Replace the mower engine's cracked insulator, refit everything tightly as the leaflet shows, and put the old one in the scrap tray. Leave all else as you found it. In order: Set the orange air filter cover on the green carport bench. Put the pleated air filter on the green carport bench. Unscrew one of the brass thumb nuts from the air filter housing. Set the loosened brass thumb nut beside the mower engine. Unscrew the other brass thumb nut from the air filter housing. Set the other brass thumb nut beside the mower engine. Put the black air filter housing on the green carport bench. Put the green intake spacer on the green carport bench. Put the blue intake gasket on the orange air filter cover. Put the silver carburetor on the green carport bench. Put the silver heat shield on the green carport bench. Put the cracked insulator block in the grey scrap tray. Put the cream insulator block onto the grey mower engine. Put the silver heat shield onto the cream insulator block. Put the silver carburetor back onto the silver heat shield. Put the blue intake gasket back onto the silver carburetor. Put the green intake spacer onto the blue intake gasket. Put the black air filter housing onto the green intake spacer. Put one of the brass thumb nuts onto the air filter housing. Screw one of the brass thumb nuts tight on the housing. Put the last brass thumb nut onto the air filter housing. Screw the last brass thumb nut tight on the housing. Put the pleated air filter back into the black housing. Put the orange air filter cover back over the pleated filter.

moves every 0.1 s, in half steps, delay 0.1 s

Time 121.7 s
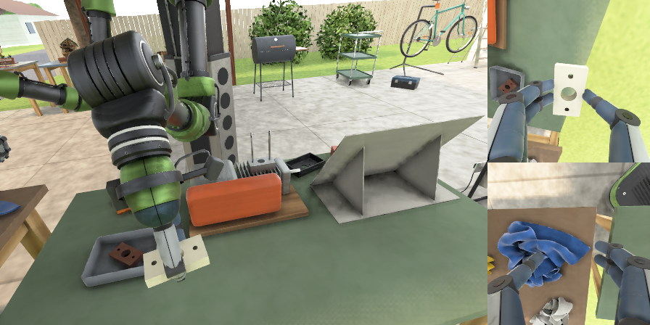C531 R302578411490599497596511525077t500452645i512547646m488546647e370557482 L471567308501600500537500407039t500528645i512473647m488472647e469552400

R446498528499512504500 L354480525499534502500
L355482530500534500500
L355484533502534501500
L354486537502534501500
R499498502500500500500 L355488543502532501500
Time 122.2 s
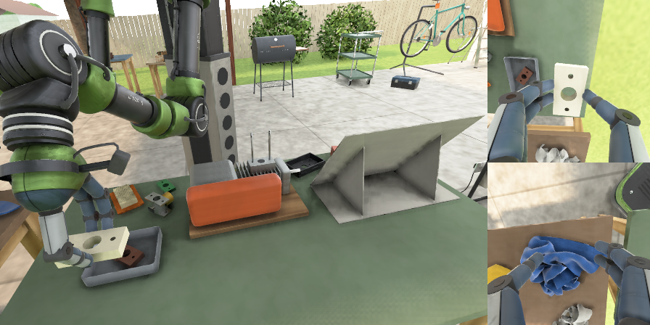C531 R290578416488599498598512517077t500452645i512547646m488546647e367556481 L441564313501600500514500401039t500528645i512473647m488472647e461552401

L358490550500532503500
L360490554500532503500
L362492558499534502500
L363492563500534500500
L365494567500534500500
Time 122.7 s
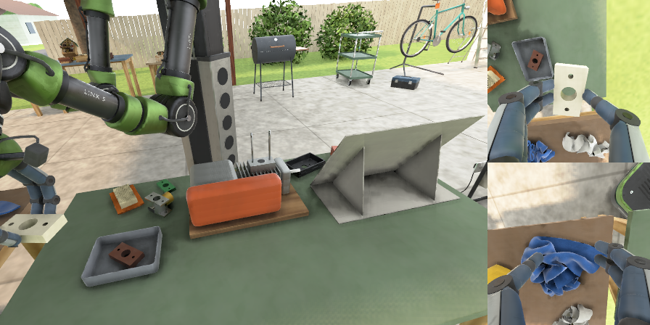C531 R290578416488599498598512516077t500452645i512547646m488546647e367556481 L413562322500600501492501400039t500528645i512473647m488472647e452551402

L368494574502532501500
L371496576502532501500
L374496583502532501500
L378496588500532503500
L382496593500532503500t500485496m500514496
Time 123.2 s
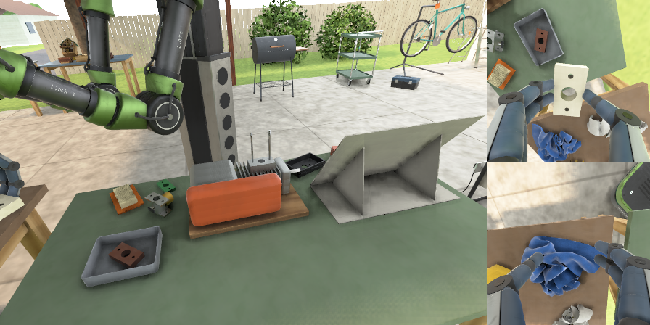C531 R290578416488599498598512517077t500452645i512547646m488546647e367556481 L386561336501600501470501405039t500528645i512473647m488472647e443549405

L386496596500530503500
L391496600500530500500
L399498600500530500500
L417498588500526500500
L437498573502520501500
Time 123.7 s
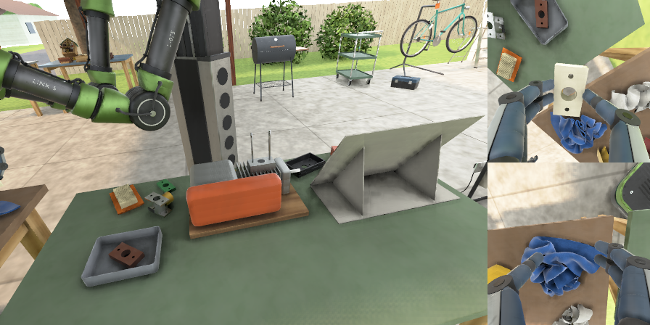C531 R290578416488599498598512517077t500452645i512547646m488546647e367556481 L363561355501600501450501413039t500528645i512473647m488472646e435548410

L462498547
hold
hold
hold
hold
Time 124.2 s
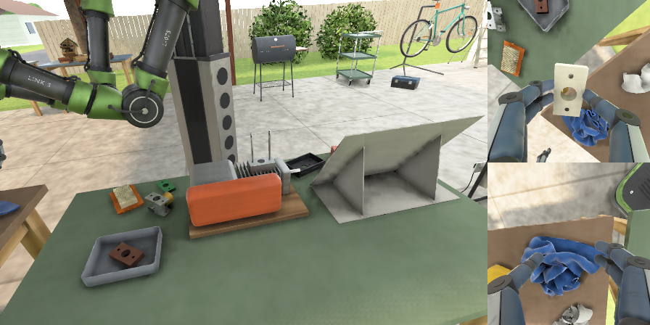C531 R290578416488599498598512517077t500452645i512547646m488546647e367556481 L355561364501600501443502418039t500528645i512473647m488472646e431547413

L502498501
hold
R504498501
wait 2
B498501502
B492502510
B483505522
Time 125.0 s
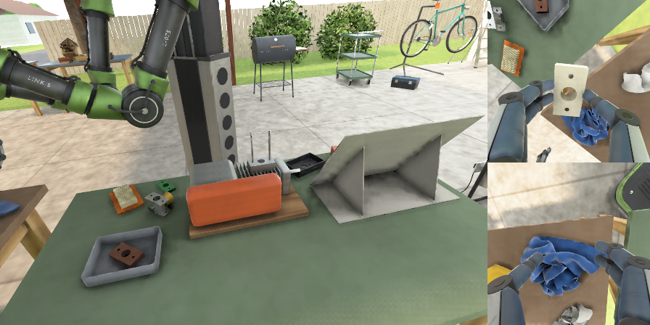C531 R290578416488599498598512517077t500452645i512547646m488546647e367556481 L355561364501600501443502418039t500528645i512473647m488472646e431547413

R508494503 B473507534
B465509544
B457511553
B451513561
B445513569
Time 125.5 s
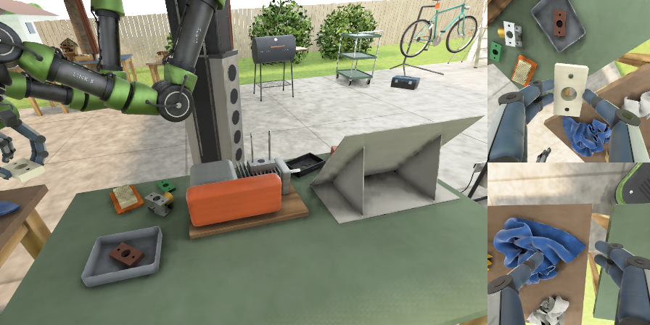C531 R313578407488599496595512530077t500452645i512547646m488546647e380556483 L384561364501600501454502411039t500528645i512473647m488472646e453547424

B441514574
B438514578
B437514579
B437514579
B438515577
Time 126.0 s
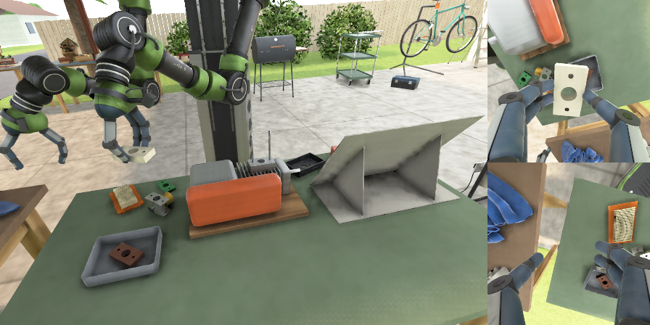C531 R361578399490599493583512555077t500452645i512547646m488546647e405556490 L441561377500600502481502402039t500528645i512473647m488472646e491547453

B441514574
B446513569
B452511562
B458510553
B465509543
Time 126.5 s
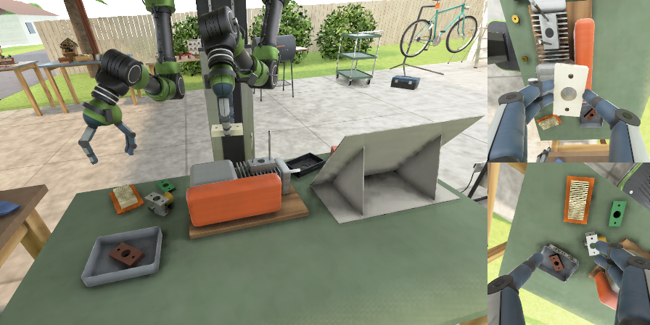C531 R408577404492599491566513575077t500452645i512547646m488546647e426556503 L491561404500600502507502400039t500528645i512473647m488472646e519547490

B474508533
B483505522
B492502510
hold
hold
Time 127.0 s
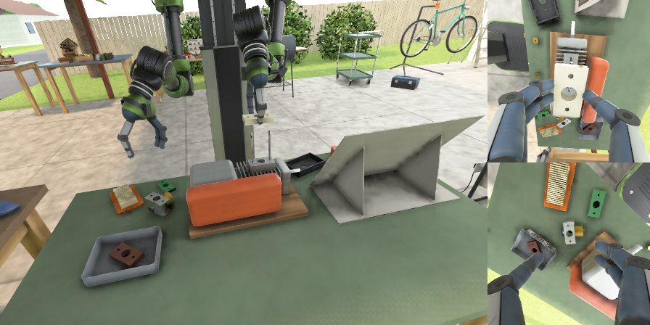C531 R426577410493599490557513581077t500452645i512547646m488546647e434556510 L509561419500600501518501402039t500528645i512473647m488472646e527547507

hold
hold
hold
hold
hold
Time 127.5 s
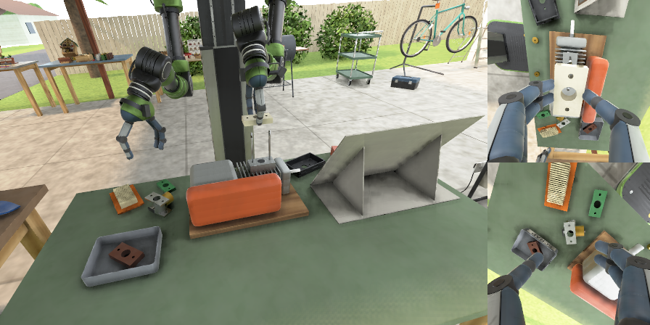C531 R426578409493599490557512581077t500452645i512547646m488546647e434556510 L508561418500600502518502402039t500528645i512473647m488472646e527547507

hold
hold
hold
hold
L508506503500498500500
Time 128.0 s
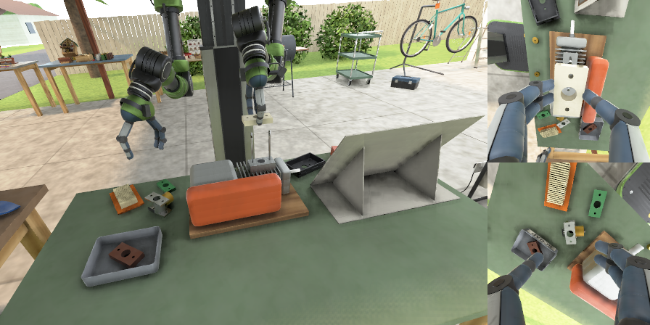C531 R426578409493599490557512581077t500452645i512547646m488546647e434556510 L508561418500600502518502402039t500528645i512473647m488472646e527547507

L514518505500496500500
L517528504
L514532505500496500500
L508530503
L503528502
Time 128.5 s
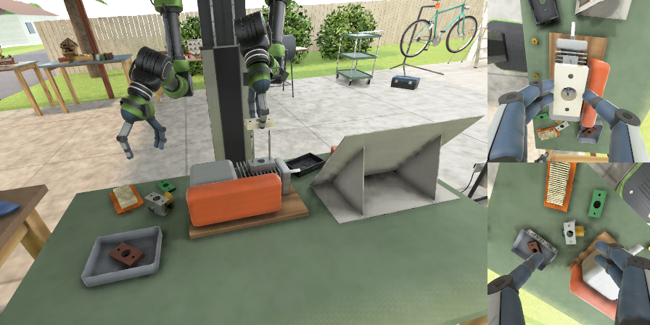C531 R426578409493599490557512581077t500452645i512547646m488546647e434556510 L510565419500600502520502402039t500528645i512473647m488472646e528548509

L503522502
L502516501
L502510501
L500508503
L500506503
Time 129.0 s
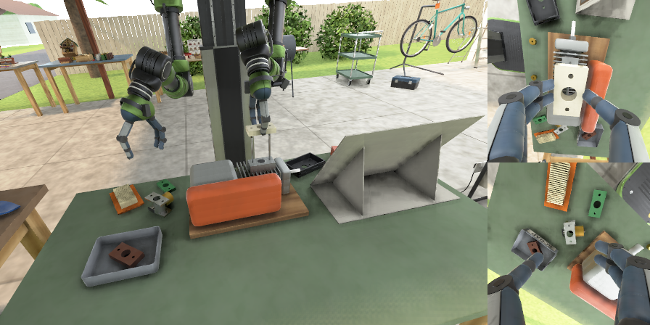C531 R426578409493599490557512581077t500452645i512547646m488546647e434556510 L511569419500600502520502402039t500528645i512473647m488472646e529549511

hold
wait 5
L503498502
hold
hold
L502518504
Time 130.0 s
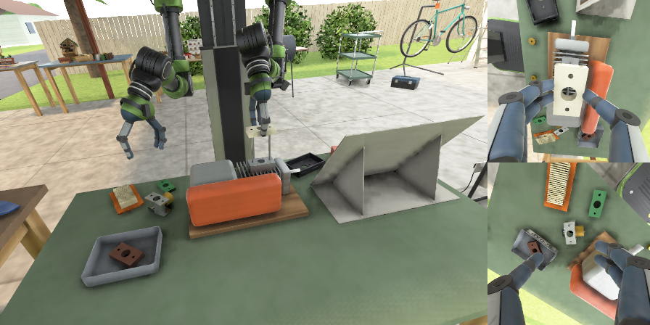C531 R426578409493599490557512581077t500452645i512547646m488546647e434556510 L511570419500600502520502402039t500528645i512473647m488472646e529549511

L502538504
L502560504
L503572502
L502578501
L502578501
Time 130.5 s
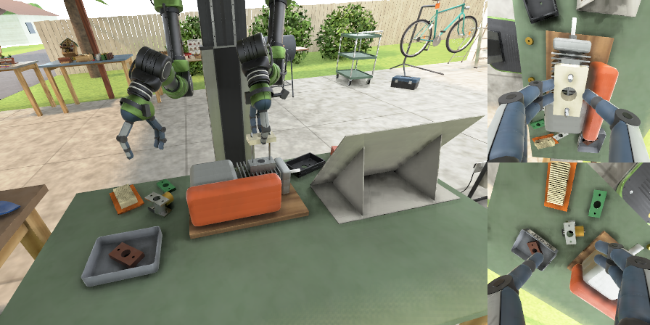C531 R426578409493599490557512581077t500452645i512547646m488546647e434556510 L511578419500600502520502402039t500528645i512473647m488472646e530550514

L500574503
L502568504
L503552502
L503536502
L502520501
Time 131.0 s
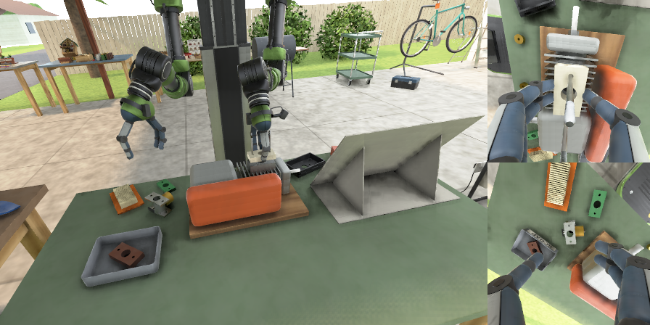C531 R426578409493599490557512581077t500452645i512547646m488546647e434556510 L511593419500600502520502402039t500528645i512473647m488472646e531552517

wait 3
Lt500489498i500511498m500511497
L502498504t500496499i500504499m500504499
Lt500501500i500499500m500499500
L503496502t500502500i500498500m500498500
L502494501t500503500i500497500m500497500
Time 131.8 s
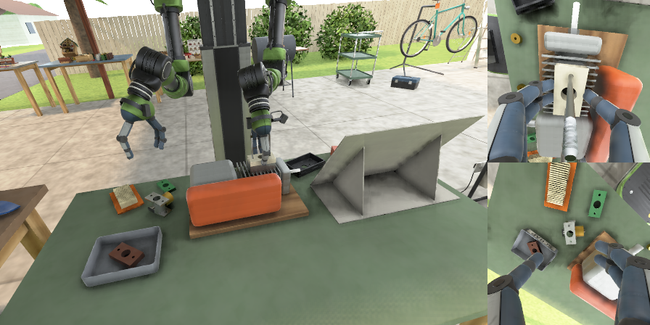C531 R426578409493599490557512581077t500452645i512547646m488546647e434556510 L511595419500600502520502402041t500529645i512472647m488472646e531552517

L500490503t500504500i500496500m500496500
L500486503t500505500i500495500m500495500
L500482503
L500482503
L500484500
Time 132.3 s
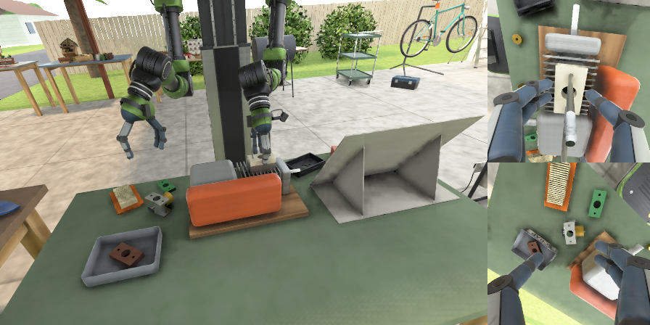C531 R426578409493599490557512581077t500452645i512547646m488546647e434556510 L511593419500600502520502402051t500535645i512466647m488466646e531552517

hold
hold
L500496503
hold
hold
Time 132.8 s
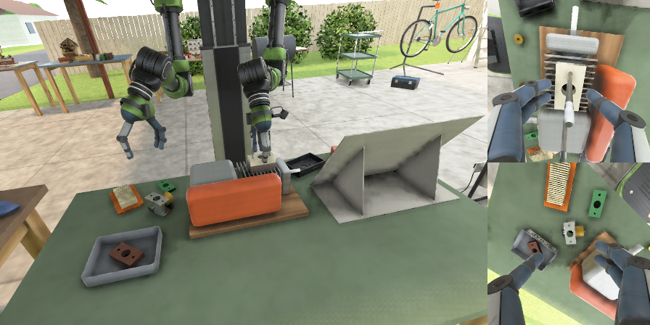C531 R426578409493599490557512581077t500452645i512547646m488546647e434556510 L511591419500600502520502402053t500535645i512466647m488465646e531552517

hold
R503526500 L500474503t500496500i500504499m500504500
R506556499500498500500 L500448503t500488500i500512499m500512500
R507590497 L502420501i500512500
R508610496 L502404501t500489500i500511500m500512500
R509622497500498500500 L500396503t500497500i500502500m500503500
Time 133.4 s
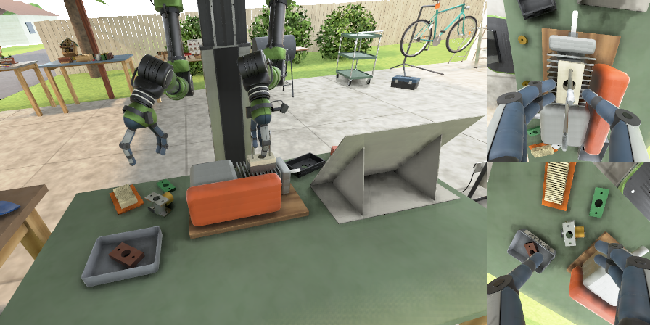C531 R426585409493599490557512581077t500452645i512547646m488546647e434557511 L511585419500600502520502402035t500526645i512474646m488474647e530551516

R511624495500496500500 L507398505501498498500t500498500i500502500m500502500
R509610497 L531416515503492500500t500497499i500502499m500502499
R507588497 L562438526503484500500t500491497i500508498m500507498
R504556501 L595464542504474501500t500499500i500501500m500501500
L617480550504468501500t500496499i500504499m500504499
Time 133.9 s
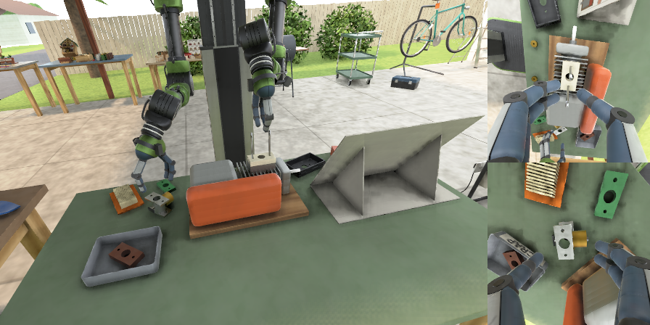C531 R428608408493599491555511583077t500452645i512547646m488547647e434557514 L515567420500600502524502403022t500519644i512480646m488481646e530549511

L629492556506466502500t500503502i500499501m500499501
L635498558505464503500t500497500i500502500m500502500
L637502559505464503500t500503501i500498501m500498501
L635502558504464501500t500502501i500499501m500499501
L635504558504464501500
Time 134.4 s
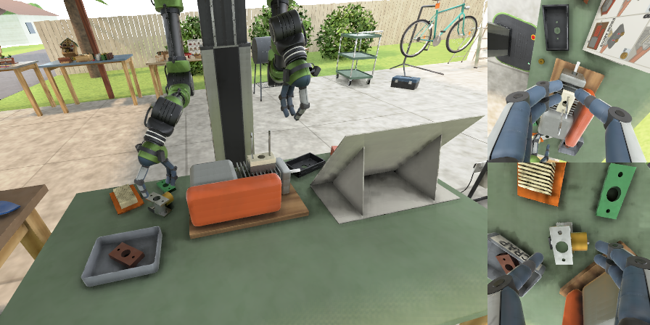C531 R428611408493599490555512583077t500452645i512547646m488547647e434557514 L539565430497600505545506411018t500517645i512482646m488482646e538553518

L635508558504464501500
L635510558503462502500
L635512558503462502500
L635514558503462502500
L635518558503464502500
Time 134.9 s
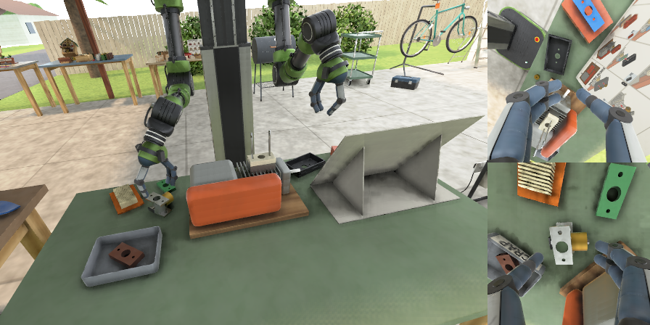C531 R428611408493599490555512583077t500452645i512547646m488547647e434557514 L566567441494600506566509425022t500520646i512481647m488481647e545555524

L635522558503464502500
L632526558503464502500
L631530557503464502500
L631534557503466502500
L629540556503466502500
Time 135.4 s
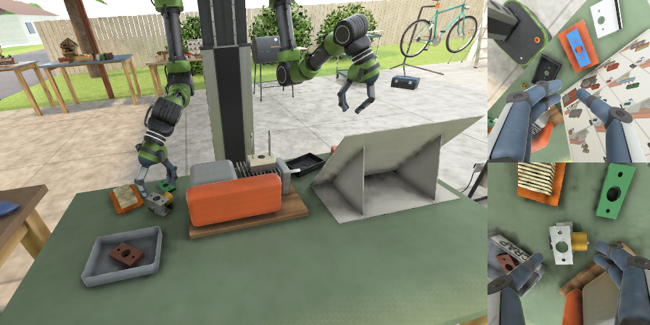C531 R428611408493599490555512583077t500452645i512547646m488547647e434557514 L593571452489599506582512444022t500520646i512481647m488481647e552555527

L628548555503466502500
L623556554502466501500
L620564552502468501500
L614576550502470501500
L607586546502472501500
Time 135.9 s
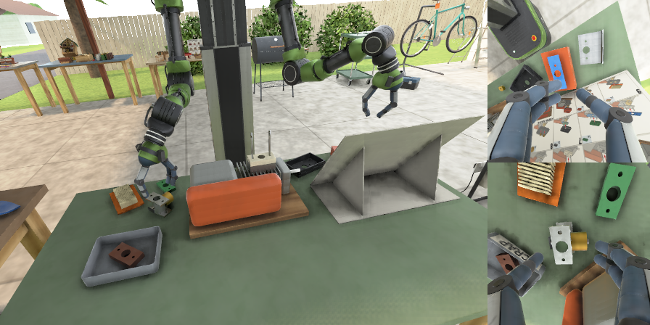C531 R428611408493599490555512583077t500452645i512547646m488547647e434557514 L618581463485599505592516465022t500520646i512481647m488481647e559554529

L593600541502474501500
L580612536500478500500
L561620528500482500500
L544624521498488499500
L525610513498492499500
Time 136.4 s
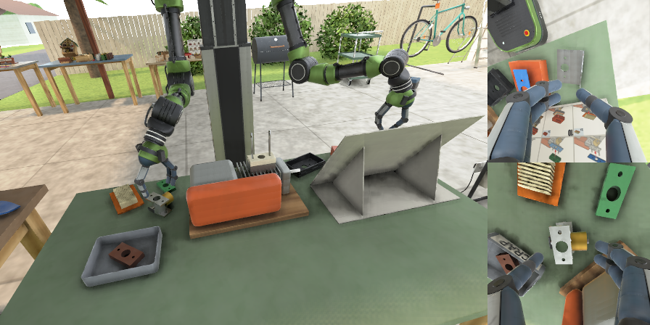C531 R428611408493599490555512583077t500452645i512547646m488547647e434557514 L637602470482598503597518482022t500520646i512481647m488481647e566553529

L513590506
L503556502
L499528502
hold
hold
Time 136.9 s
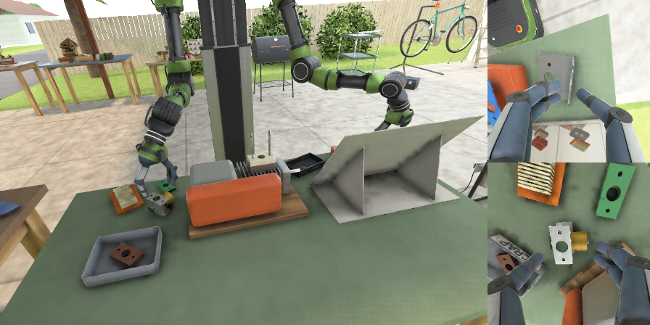C531 R428611408493599490555512583077t500452645i512547646m488547647e434557514 L640618472482598502597518485022t500520646i512481647m488481647e567552529

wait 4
R497500500 L497498500
hold
hold
hold
L497514500
L497532500
